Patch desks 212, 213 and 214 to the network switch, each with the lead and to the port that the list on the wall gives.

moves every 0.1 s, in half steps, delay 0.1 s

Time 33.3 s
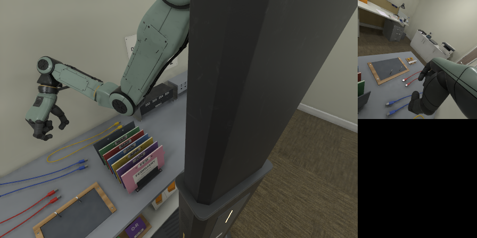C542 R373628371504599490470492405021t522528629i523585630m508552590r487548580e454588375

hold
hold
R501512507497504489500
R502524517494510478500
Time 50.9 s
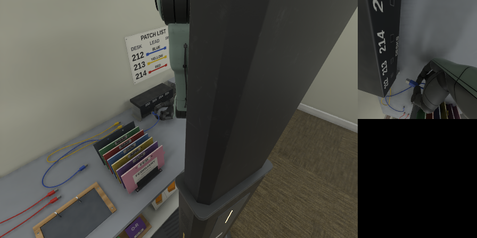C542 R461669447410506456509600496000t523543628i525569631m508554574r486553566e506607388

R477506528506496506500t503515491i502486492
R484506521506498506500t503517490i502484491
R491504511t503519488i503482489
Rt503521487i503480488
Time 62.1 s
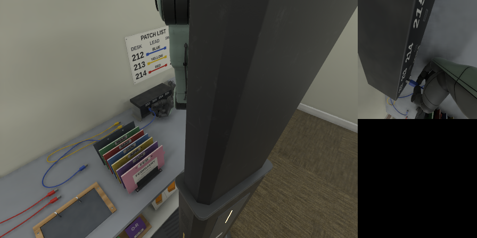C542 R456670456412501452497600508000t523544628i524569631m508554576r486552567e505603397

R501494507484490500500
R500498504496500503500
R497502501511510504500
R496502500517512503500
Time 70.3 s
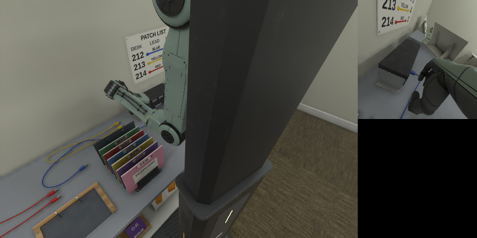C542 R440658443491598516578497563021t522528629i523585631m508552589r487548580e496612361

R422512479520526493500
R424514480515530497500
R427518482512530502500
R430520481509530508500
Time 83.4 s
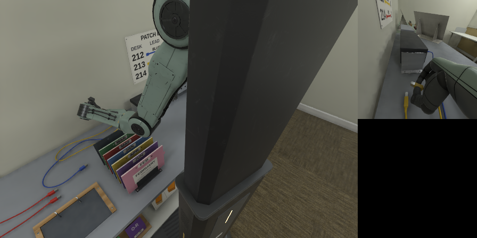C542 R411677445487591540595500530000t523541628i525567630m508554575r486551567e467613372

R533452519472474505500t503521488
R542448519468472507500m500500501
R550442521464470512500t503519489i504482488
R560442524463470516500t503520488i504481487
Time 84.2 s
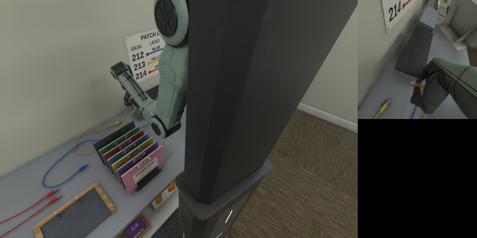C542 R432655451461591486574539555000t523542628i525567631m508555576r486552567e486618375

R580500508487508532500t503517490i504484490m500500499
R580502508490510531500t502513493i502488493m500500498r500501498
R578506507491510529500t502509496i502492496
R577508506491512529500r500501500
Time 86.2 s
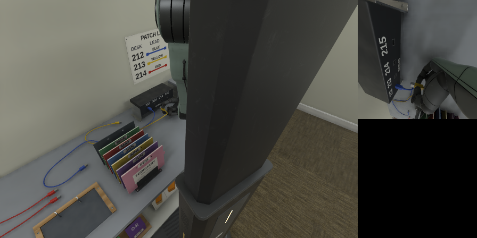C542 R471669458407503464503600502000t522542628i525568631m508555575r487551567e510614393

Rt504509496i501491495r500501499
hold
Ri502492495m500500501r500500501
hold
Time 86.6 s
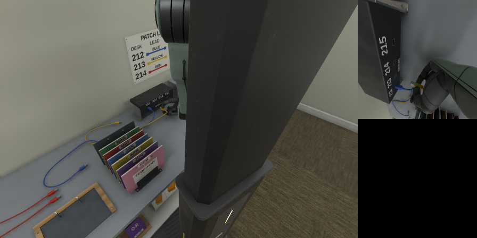C542 R471669458407504464503600502001t524541628i525567631m508555574r486553566e510614393

R497500501501500503500
R490502510503500504500
R481504521504502505500
R475504527504502505500
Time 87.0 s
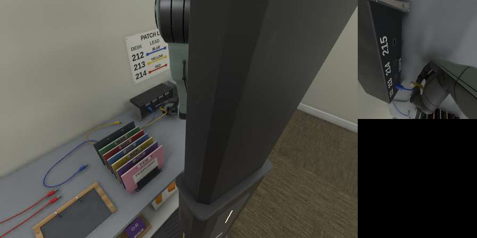C542 R470669459407503464501600503000t524541628i525567631m508555575r486553567e510614394

R474506529504502505500t502510495i501491495r500499500
R477506528504504505500t503513494i502489494
R481504521504504505500t503515492i502487493
R490500510t503517491i502485491
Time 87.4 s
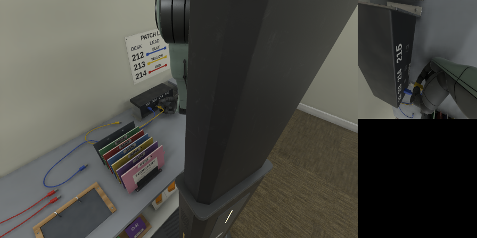C542 R465670466406500465497600507000t524541628i525567631m508555575r486552567e510611399

Rt503516491
R500500500t503512494i501489494m500500499r500501499
Rt502508496i497491495
hold
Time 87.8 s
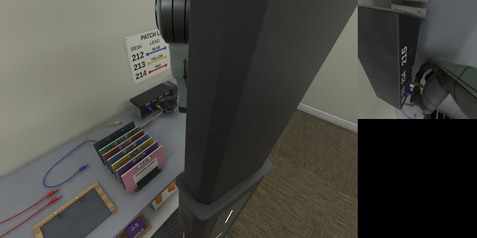C542 R464670467406499466496600508000t524542628i529567631m508555575r486552567e509611400

Ri501492496m500500501r500500501
hold
hold
hold
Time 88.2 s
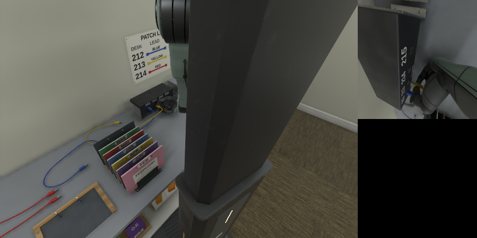C542 R464670467406499466496600508001t525541628i525567631m508555575r486552567e509611400

hold
R497500501515510515500
R495502502527520529500
R495504502525522525500t502511495i501491495r500499500
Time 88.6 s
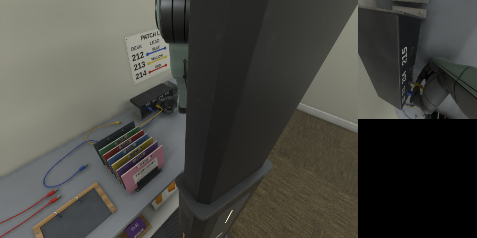C542 R463670468405496469492599513001t525541628i525567631m508555575r486552567e510612398

R495502502516518516500t502513494i501489494
R494502503507512508500t503515492i502487493
R495502504i503488493
R496502503t502510495i501492496m500500499r500501499
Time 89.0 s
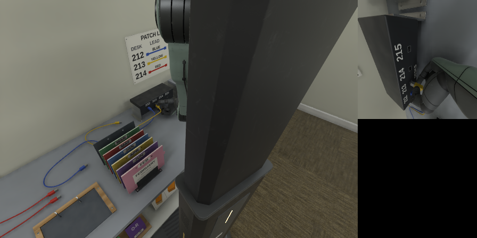C542 R462670469403487480482594527001t525541628i525567631m508555575r486552567e510615391

R496502500
R497502498t502511494i500490494
R495504497t502510496i501493496m500500501r500500501
R495504497498498499500
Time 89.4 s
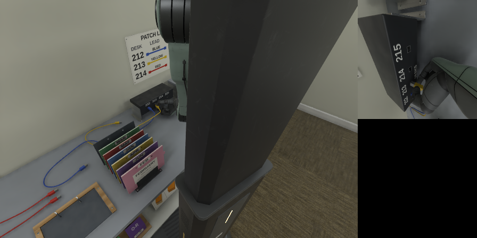C542 R461671469403487480482594527001t525541628i525567631m508555575r486553566e510615390

R498502499497494496500
R502498501495488488500
R503496504490482481500
R502494505486478481500
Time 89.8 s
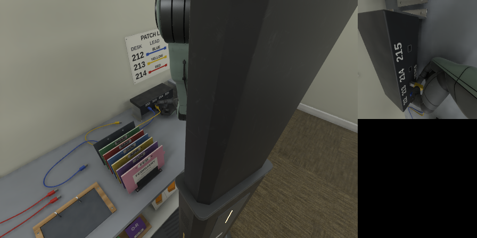C542 R461671468403490476484596524001t524541628i525568631m508555576r486552567e509614393

R501492510483476486500t503511495i502491496
R500494509482480492500t503513493i502489494
R500496509480484498500t503515492i502487493
R501496507485490503500t503518491i503485491r500499500
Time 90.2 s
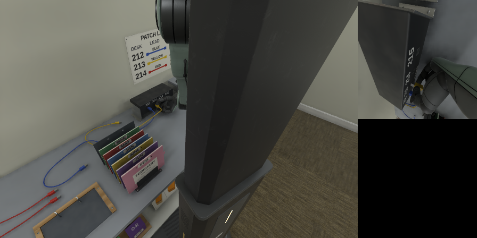C542 R462670469408496462492599510001t524541628i525568631m508555576r486552567e509608405

R499496506500502504500t504520489i504483489
R495498504512512502500t504521488i504481488
R494500503517514503500
R494500503512510502500
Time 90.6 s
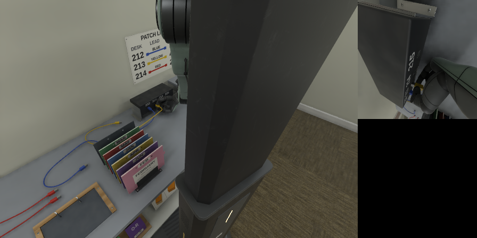C542 R462670469408493462490599508000t524542628i524568631m508555576r486552567e510607408

R495498504506504501500
hold
hold
hold
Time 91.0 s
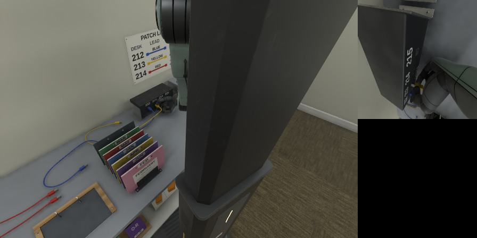C542 R461670469406495466490598514000t524542628i525568631m508555576r486552567e510610402

hold
R493498508
R490498510
R489496512
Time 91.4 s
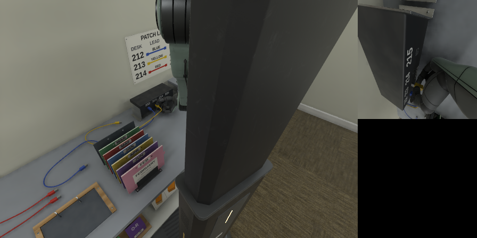C542 R461670469406495466489598514000t524542628i525568631m508555576r486552567e510610403

R489496512
R487494515
R486494517
R490494517t501520489i504480487
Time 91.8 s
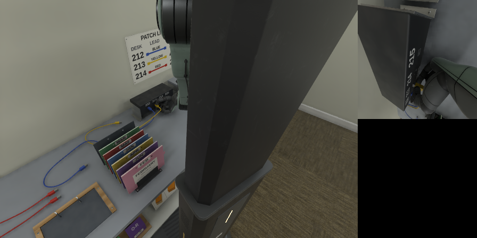C542 R460670470406495466489599514000t524542628i525568631m508555576r486551567e509609404

R492492518
R492492518
R493490517
R491490516
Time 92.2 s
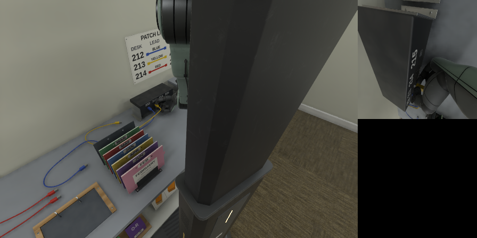C542 R460670471406495466490599513000t522542628i524568631m508555576r486551567e509609405

R489492515
R486494513
R485496510
R483498509
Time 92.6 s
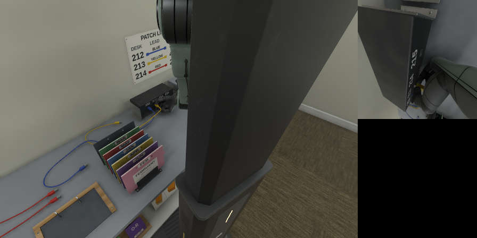C542 R460670471406495466490599513000t522542628i524568631m508555576r486551567e509609404

R482500511503500502500
R484498512
R486498513
R490500510
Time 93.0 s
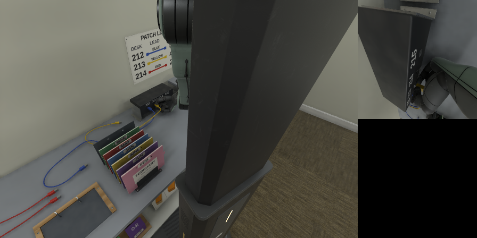C542 R460670471406495467490599513000t522542628i524568631m508555576r486551567e509609404

R494500506
R496502503
R497502501
R499502502
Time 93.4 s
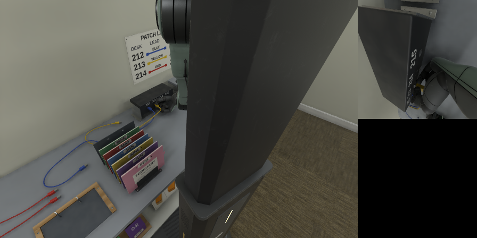C542 R460670471406495467490599514000t522542628i524568631m508555576r486551567e509609404

hold
hold
hold
hold
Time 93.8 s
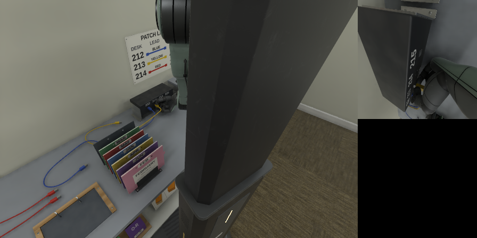C542 R460670471406495466490598514000t522542628i525568631m508555576r486551567e509609404

R500500500t501511495i502489494
Rt501500500i500499500
R500500500t500499500i500501500
Rt500499500
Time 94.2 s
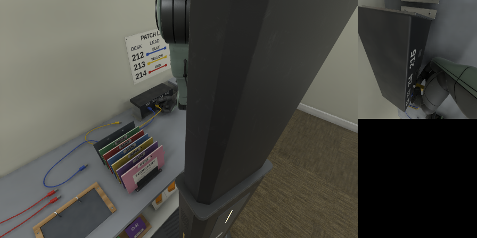C542 R460670471406495466490598514001t522541628i524568631m508555576r486551567e509609404

R500500500t500499500i500501500
Rt500499500i500501500
R502500497496500495500t500495500i499505499m500500501r500500501
R504500493488502489500t500491502i499511499m500499506r500498506
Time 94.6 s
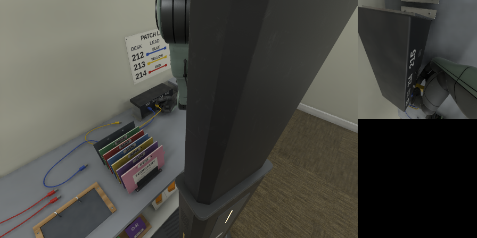C542 R460670471406495466490599514004t522539629i524570631m508555576r486551567e509609404

R504498489483504481500t500493500i499508499m500499507r500497508
R506496490482504479500t500498500m500500507r500497508
R505498491485502482500t500502499m500500507r500499506
R503500495488500489500i500499500m500499506r500500504
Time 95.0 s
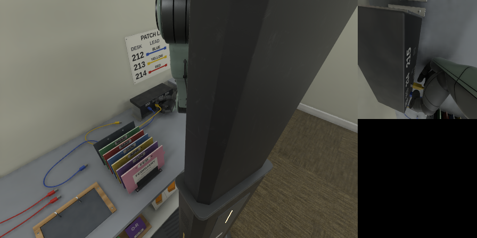C542 R462670469405504469504600501015t522532629i523579630m508554584r487548576e508611400

R501500498492500493500
Rm500499502
hold
hold
Rt500502500i500497500
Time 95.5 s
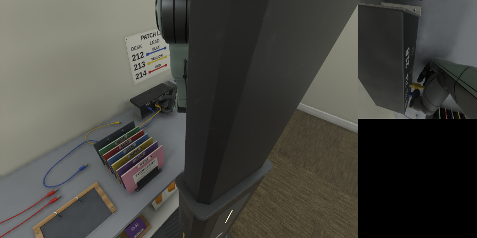C542 R462670468405507469508600497012t522534629i523578630m508552589r486548579e508611401

Rt500504500i500495500
hold
Rt500503500i500495500
Rt500502500i500495500
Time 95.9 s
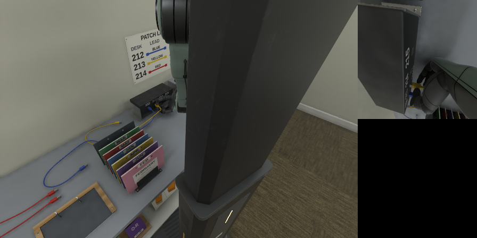C542 R462670468405507469508600497006t522538629i524573630m508552589r487548579e508611401

Rt500502500i500495500
Rt500502500i500495500
Rt500498500i500495500
Rt501500500i500499500
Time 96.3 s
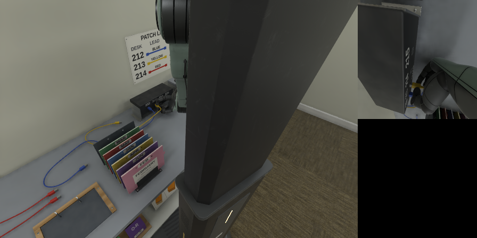C542 R462670468405507469508600497002t522539629i524568631m508552589r487548579e508611401

Rt501509496i501493496m500500499r500500499
Rt502518492i503486491m500500496r500500496
Rt503522488i504481487
Rm500500496r500500496
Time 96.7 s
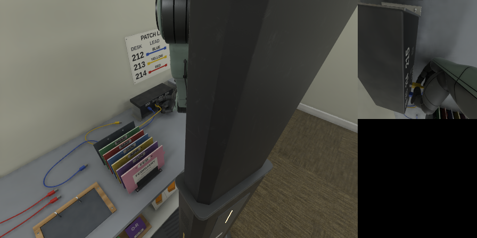C542 R462670468405507469508600497000t522541628i525567630m508552587r487548577e508611401

Rt503522489i504480487m500500496r500500497
Rm500500496r500500497
Rt503522488m500500496r500501497
Rm500500496r500501497
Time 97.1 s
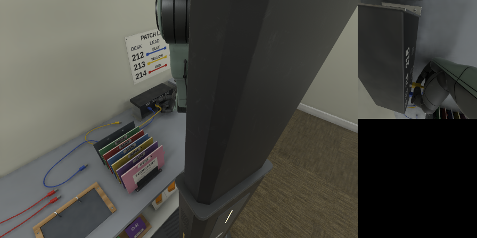C542 R462670468405507469508600497000t522542628i525567631m508552582r487548573e508611401

R497500501
R495498504m500501497r500501497
R493498508
R491496511
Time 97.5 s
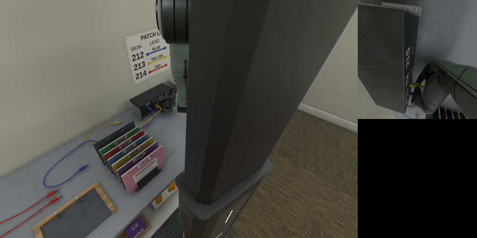C542 R462670468405506469508600496000t522542628i525567631m508553577r486550569e508611401

R489496515i505479486m500501499r500502499
R487496515
R488494516502500501500
R490494517
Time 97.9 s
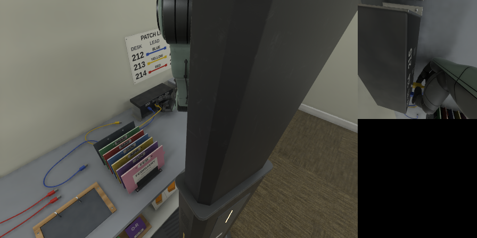C542 R461670469405506469508600496000t520543628i524567631m508554576r486552567e507610402

R492492518
R492490518
hold
R491494511
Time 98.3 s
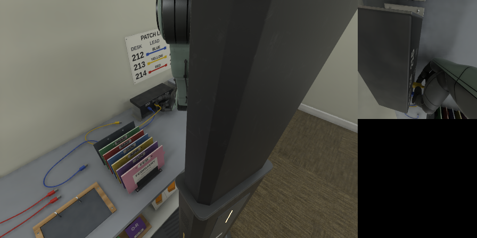C542 R461670470405506469508600496000t520543628i524568632m508554576r486552567e507610403

R492494509
R491496509
R489498508
R487500507
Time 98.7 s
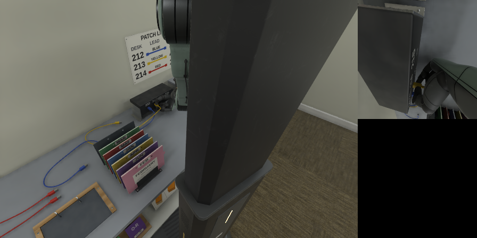C542 R460670470405506469508600496000t520543628i524567631m508554576r486552567e507610403

R489500508
R490500510
R492500509
R497500505
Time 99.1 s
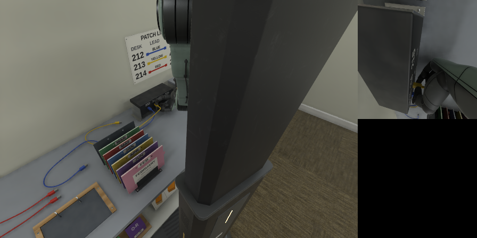C542 R460670470405506469508600496000t520543628i524567631m508554576r486552567e507610403

R499502502
R501504498
R502504497
R503502499
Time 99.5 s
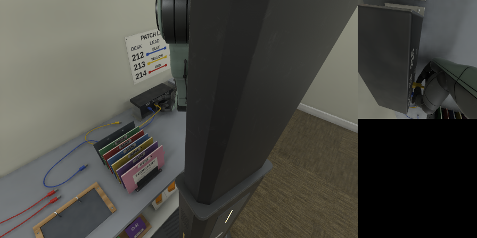C542 R460670469405506469508600497000t521542628i525567631m508554576r486552567e507610402

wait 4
Rt501511495i502489494
Rt500500499i500499500
Rt500499500i500501500
hold
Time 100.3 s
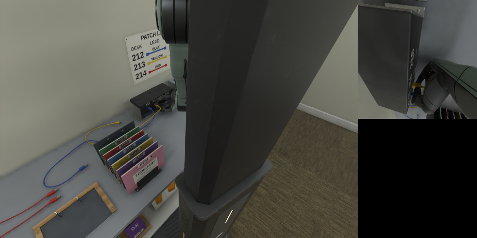C542 R461670469405506469508600497000t521541628i525567631m508554576r486552567e507610402

Rt500500499i500501500
R498500499i500501500
Rt500496500i499505500m500500501r500500501
Rt501492500i499511499m500499506r500498505
Rt501488500i499512499m500498509r500499506
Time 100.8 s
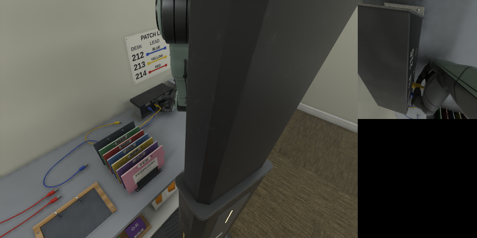C542 R461670469405506469508600497004t521538628i524570632m508554576r486552568e507610402

Rt501489500i499511499m500498509r500499506
Rt500495501m500500507r500499506
Rt500500501r500498505
Rt500502500r500498504
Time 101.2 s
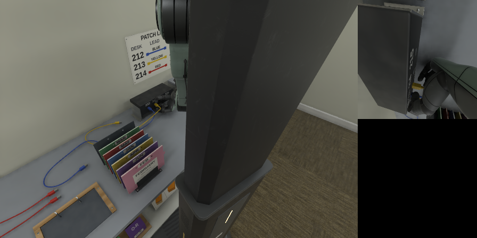C542 R461670469405506469508600497023t522526629i523583630m508552587r487550575e507610402

Rm500500501
hold
hold
R510500494
R526500482
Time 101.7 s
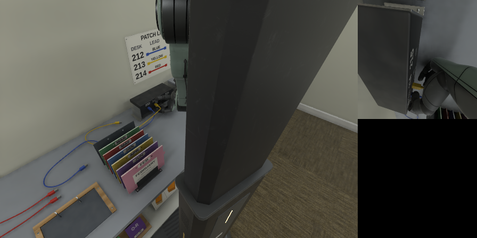C542 R461670469405506469508600497021t522528629i523584630m508552589r487548579e507610402

R541498472505500496500
R548496467511500488500
R541494472521500479500
R522492485529500473500
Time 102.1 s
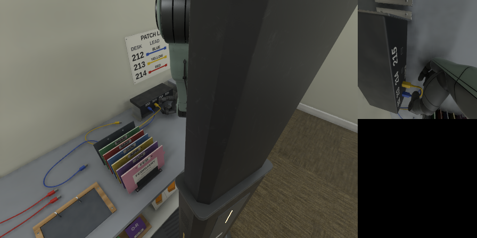C542 R469670464405512470512599501021t522528629i523584630m508552589r487548579e509614394

R510490494533498470500
R505490498537498466500
R505490498539500462500
R505488496540500461500
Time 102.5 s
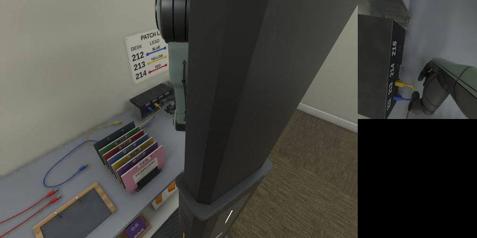C542 R473670462412542476536590525021t522528629i523584630m508552589r487548579e506619379

R505484496542500462500
R502468497542500462500
R498450495539500462500
R493426492533498470500
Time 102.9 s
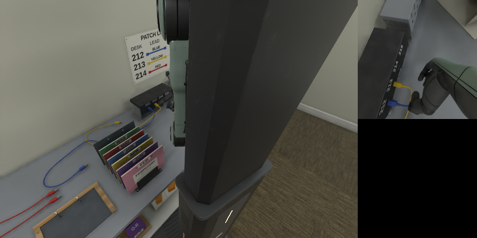C542 R475666462430571494560563550021t522528629i523584630m508552589r487548579e503621362

R481414485525490480500
R458436469516472493500
R437468453508454502500
R427486446503444506500
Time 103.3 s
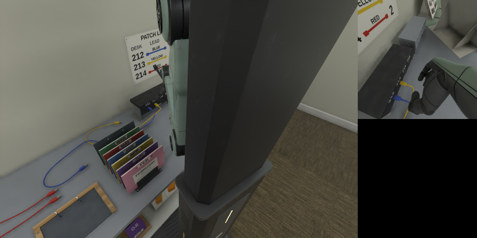C542 R471651459443582504563540566021t522528629i523584630m508552589r487548579e503622354

R426492445501442510500
R424492444501442510500
R426492445504442509500
R427492443504442509500
